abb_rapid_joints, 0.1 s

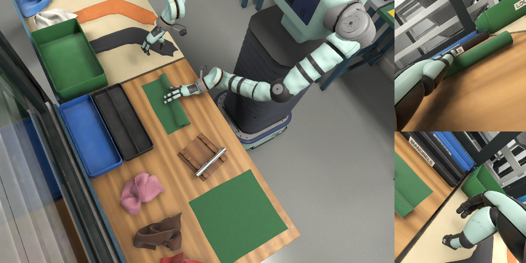R joints 60 52 -64 93 61 -73 82, 574 -202 907, 0 -1 -100, 100 0 0, 46, tips 13 10 104, 17 69 105, 4 69 105. L joints 51 13 -79 63 -9 -61 138, 559 -29 772, 46 -27 -85, -89 -13 -44, 23, tips 47 -87 63, 22 -120 81, 3 -125 90. Torso joints 293. Base. Camera 900 562 1938, -27 -31 -91, -87 49 8
T_ROB_R: MoveAbsJ [60.0,51.8,-63.9,92.9,60.9,-72.9,82.1], vmax, fine, tool0;
T_ROB_R: g_MoveTo 46.0;
T_ROB_R: Set_thumb [12.9,10.4,104.4];
T_ROB_R: Set_index [17.4,69.1,105.5];
T_ROB_R: Set_middle [3.7,68.8,105.3];
T_ROB_L: MoveAbsJ [50.6,12.5,-79.1,63.1,-8.6,-60.8,138.1], vmax, fine, tool0;
T_ROB_L: g_MoveTo 22.6;
T_ROB_L: Set_thumb [46.8,-87.1,62.8];
T_ROB_L: Set_index [22.4,-119.9,81.4];
T_ROB_L: Set_middle [2.8,-124.8,90.1];
Set_torso [293.0];
Set_base [0.0,0.0,0.0];

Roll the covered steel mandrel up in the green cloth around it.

T_ROB_R: MoveAbsJ [60.1,51.8,-63.9,92.8,61.0,-72.9,82.1], vmax, fine, tool0;
T_ROB_R: Set_thumb [13.1,10.0,104.5];
T_ROB_R: Set_index [17.4,68.7,105.5];
T_ROB_L: MoveAbsJ [51.5,11.6,-79.1,59.9,-8.7,-58.0,138.2], vmax, fine, tool0;
T_ROB_L: g_MoveTo 21.7;
T_ROB_L: Set_thumb [46.0,-87.2,62.8];
T_ROB_L: Set_index [21.7,-119.8,81.4];
T_ROB_L: Set_middle [1.8,-123.3,91.6];
Set_base [0.1,0.0,0.0];
